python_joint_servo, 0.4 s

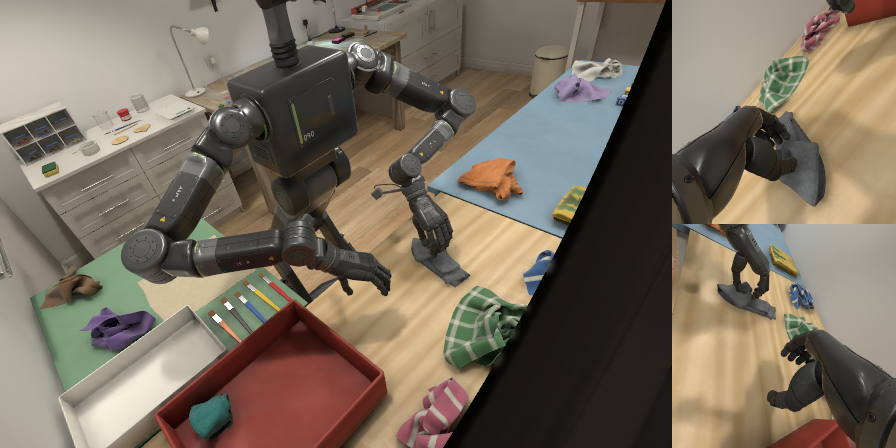R joints 36 65 -53 122 69 -49 -6, 375 -190 918, 4 4 -100, 57 82 5, 59, tips 15 10 124, 21 84 125, 4 84 125, -13 85 122, -27 87 110. L joints 47 41 -90 124 2 -69 75, 367 64 845, 15 -5 -99, -93 34 -16, 30, tips 15 -24 125, 21 -69 126, 4 -69 125, -13 -70 122, -27 -72 109. Torso joints 358. Base. Camera 843 -561 1619, -63 44 -64, 68 72 -17
right.servo_j([0.634, 1.130, -0.929, 2.127, 1.205, -0.856, -0.108])
right.gripper.move(0.059)
right.move_thumb(0.015, 0.010, 0.124)
right.move_index(0.021, 0.084, 0.125)
right.move_middle(0.004, 0.084, 0.125)
right.move_ring(-0.013, 0.085, 0.122)
right.move_little(-0.027, 0.087, 0.110)
left.servo_j([0.823, 0.711, -1.568, 2.156, 0.042, -1.198, 1.316])
left.gripper.move(0.030)
left.move_thumb(0.015, -0.024, 0.125)
left.move_index(0.021, -0.069, 0.126)
left.move_middle(0.004, -0.069, 0.125)
left.move_ring(-0.013, -0.070, 0.122)
left.move_little(-0.027, -0.072, 0.109)
torso.move(0.358)
base.move(0.000, 0.000, 0.000)

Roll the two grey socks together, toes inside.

left.servo_j([0.734, 0.734, -1.586, 2.138, -0.155, -1.139, 1.385])
left.gripper.move(0.027)
left.move_thumb(0.015, -0.026, 0.125)
left.move_index(0.021, -0.067, 0.126)
left.move_middle(0.004, -0.066, 0.125)
left.move_ring(-0.013, -0.068, 0.122)
left.move_little(-0.027, -0.069, 0.109)
